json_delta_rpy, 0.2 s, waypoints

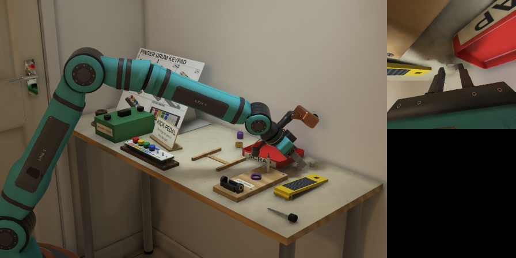R 760 -659 31, 56 -40 -72, 59 81 0, 32. Base. Camera -677 -1452 737, 71 62 -35, 66 -75 -1

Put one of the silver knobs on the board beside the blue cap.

{"arm": {"position": {"x": -1.0, "y": -0.1, "z": -8.9}}, "base": {"forward": 0.2, "left": 0.0, "turn_left": 0.0}}
